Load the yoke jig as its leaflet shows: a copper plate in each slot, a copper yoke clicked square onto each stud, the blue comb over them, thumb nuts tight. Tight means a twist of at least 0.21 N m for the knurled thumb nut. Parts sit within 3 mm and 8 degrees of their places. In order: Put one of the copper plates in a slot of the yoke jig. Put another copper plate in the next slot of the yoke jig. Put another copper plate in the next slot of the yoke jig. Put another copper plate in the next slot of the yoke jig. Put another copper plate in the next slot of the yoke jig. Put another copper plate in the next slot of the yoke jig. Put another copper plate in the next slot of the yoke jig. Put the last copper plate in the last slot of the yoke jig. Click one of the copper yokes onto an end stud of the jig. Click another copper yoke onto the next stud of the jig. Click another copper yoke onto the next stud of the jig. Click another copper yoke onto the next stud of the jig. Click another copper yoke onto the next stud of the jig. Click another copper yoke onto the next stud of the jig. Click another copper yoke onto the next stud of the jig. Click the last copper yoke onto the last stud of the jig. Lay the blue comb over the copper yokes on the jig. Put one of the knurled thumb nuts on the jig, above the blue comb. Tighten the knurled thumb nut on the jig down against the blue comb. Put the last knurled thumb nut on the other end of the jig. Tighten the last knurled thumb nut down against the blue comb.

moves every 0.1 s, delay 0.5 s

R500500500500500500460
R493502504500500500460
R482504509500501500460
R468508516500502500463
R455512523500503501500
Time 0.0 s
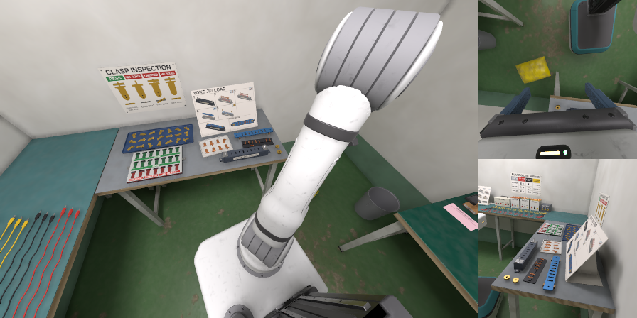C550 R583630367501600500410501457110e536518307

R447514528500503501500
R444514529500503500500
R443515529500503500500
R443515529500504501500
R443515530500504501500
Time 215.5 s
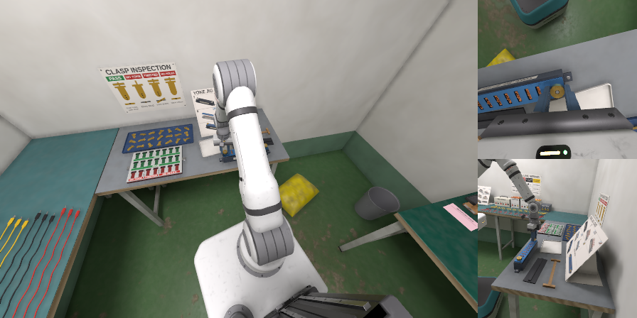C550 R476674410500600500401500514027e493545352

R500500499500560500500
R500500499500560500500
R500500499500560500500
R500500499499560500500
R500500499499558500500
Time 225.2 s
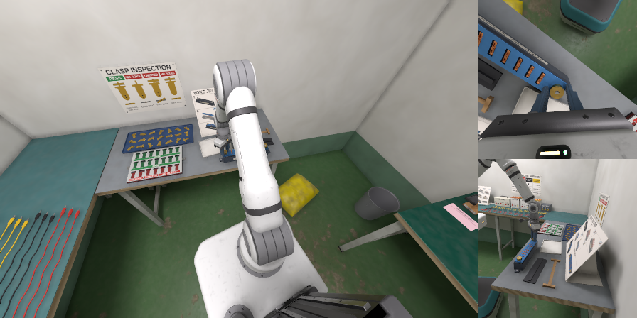C550 R476674410500600500458500409034e493545352

R501499500500488500500
R500499499500498500493
hold
R500499499500501500493
hold
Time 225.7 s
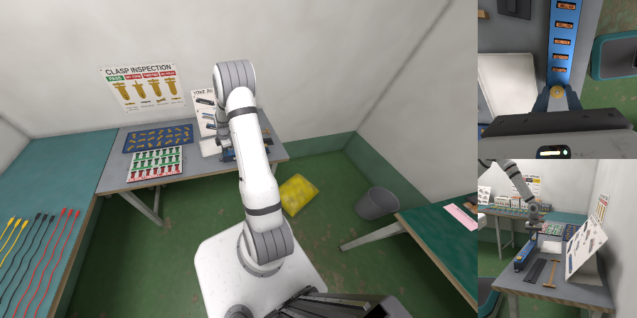C550 R476675410500600500548500412027e493545352

hold
R500499499500500500510
R500499499500500500508
hold
hold
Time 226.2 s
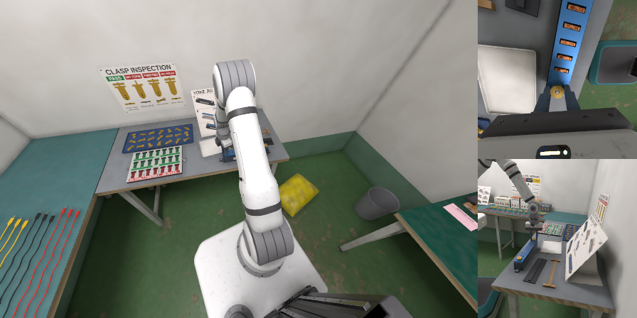C550 R476675410500600500549500413026e493545352

R500500500
hold
R500500500500495500500
R500500500500485500500
R500500500500483500493
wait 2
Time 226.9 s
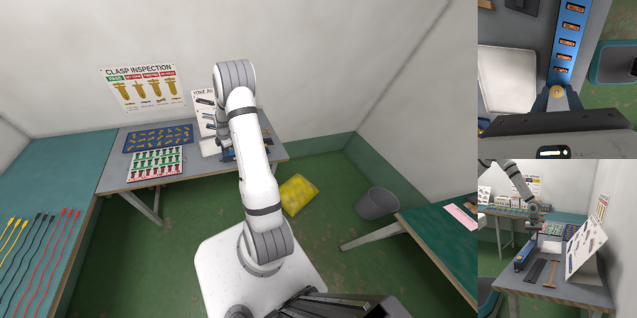C550 R476674410500600500549500413034e493545352

R501499500500499500500
R501499500500499500493
hold
hold
hold
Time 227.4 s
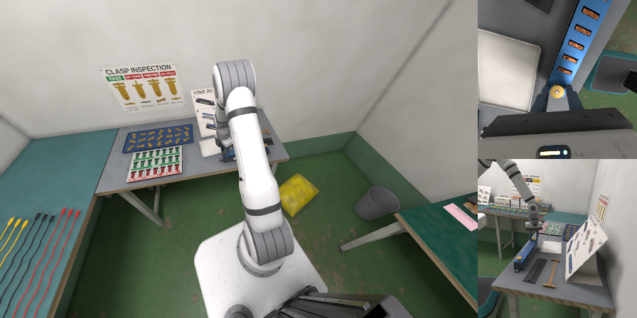C550 R476675410500600500564500423029e493545352

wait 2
R501500500500525500500
R501500500500550500500
R501500499500560500500
R501500499500560500500
R501500499500561500500
R501500499500561500500
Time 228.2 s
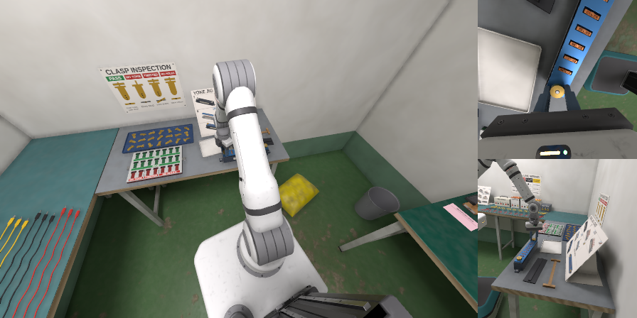C550 R476675410500600500562500421027e493545352

R501500499499561500500
R501500499499560500500
R501500498499560500500
R501500498499560500500
R500500498499561500500
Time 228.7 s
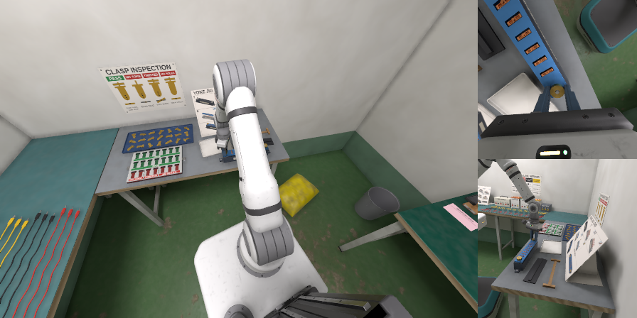C550 R476675410500600500458500409027e493545352

R500500498499561500500
R500500498499560500500
R500500498499560500500
R500500498499560500500
R500500498499558500500
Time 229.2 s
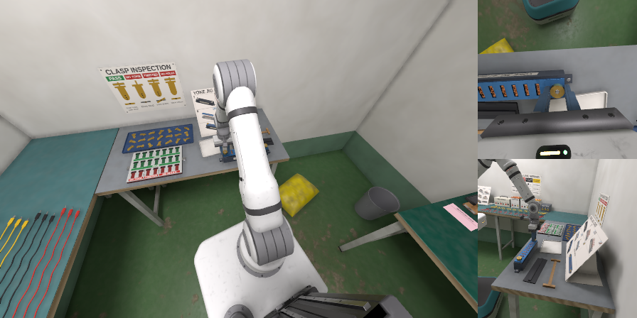C550 R476675410500600501400500497027e493545352

R499500499499546500500
R500500499500532500500
R501500499500516499500
R501499499500505500504
hold
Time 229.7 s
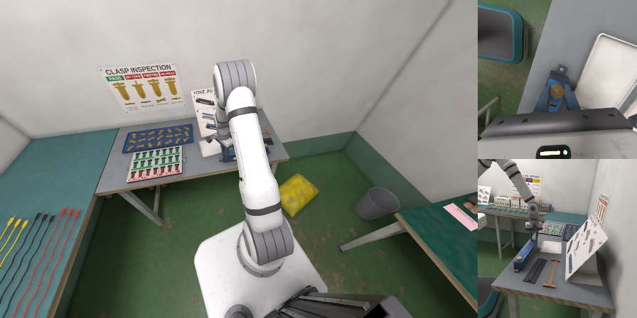C550 R476675410500600500452500588027e493545352

R501499499500501500500
hold
hold
R501500499499515500500
R501500499499527500500
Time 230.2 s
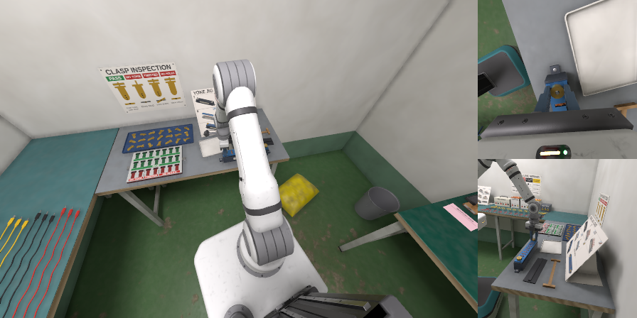C550 R476675410500600500489500599025e494545352

R500500499500521499500
R500500499500509499500
hold
hold
R500499499500501501512
hold
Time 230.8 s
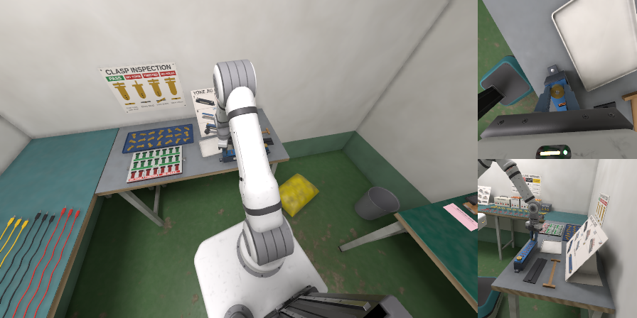C550 R476675410500600500514500599026e493545352

R500499499499501500500
hold
hold
hold
R500500500
hold
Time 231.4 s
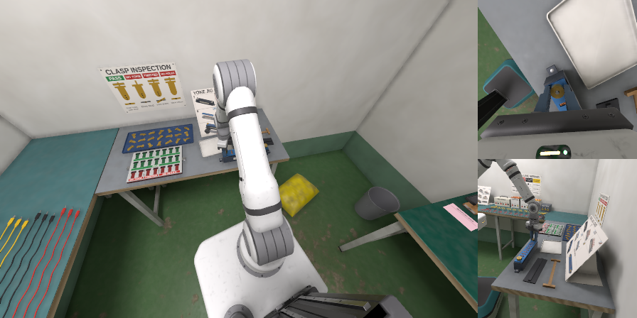C550 R476675410500600500515500599032e493545352

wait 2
R500490500
R500479499
R501467497
R502460494500500500532
R505458484
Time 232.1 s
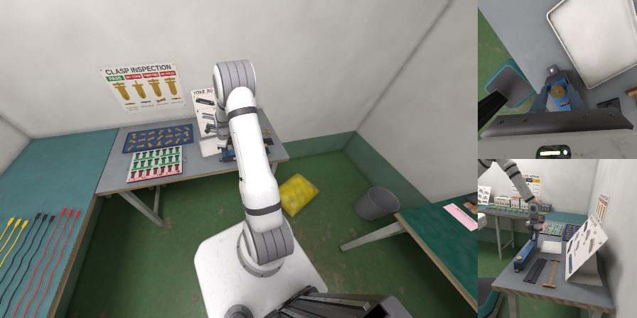C550 R476675410500600500516500599038e493546352

R508458473
R510460467500500500500
R510463466
R508471473
R506480481
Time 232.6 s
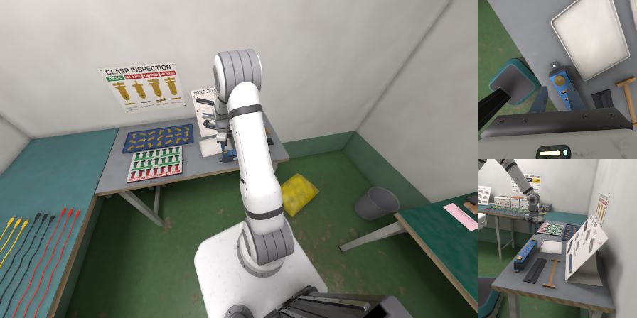C550 R477658407500600500516500599042e496535342

R503491490
hold
R500500500
hold
hold
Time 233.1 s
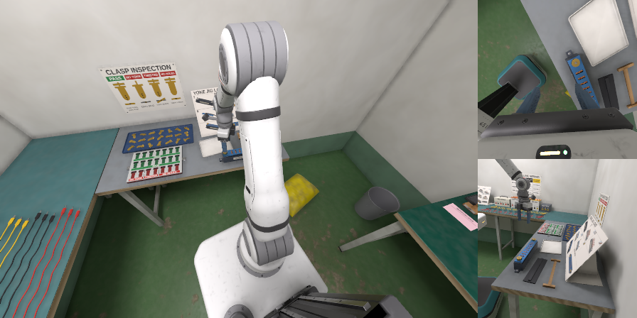C550 R482640392500600500516500599070e502522323

hold
hold
hold
hold
hold
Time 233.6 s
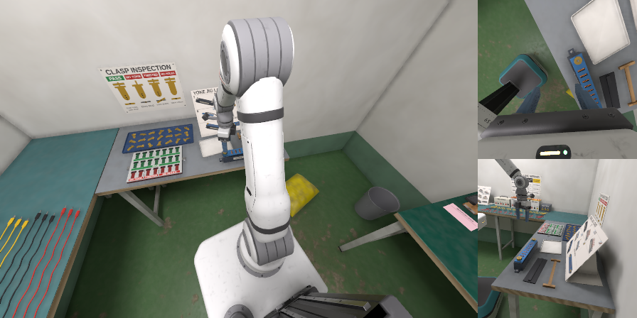C550 R482640391500600500516500599070e502522322

hold
hold
hold
hold
hold
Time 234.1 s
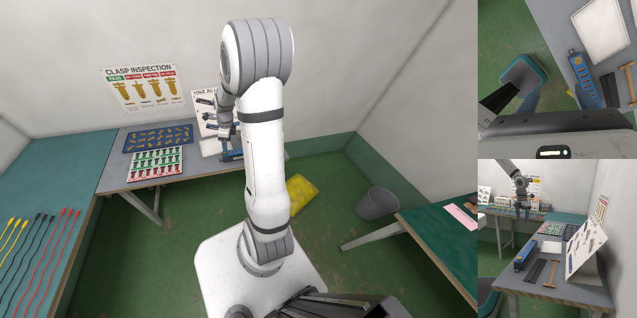C550 R482640391500600500516500599070e502522322

done
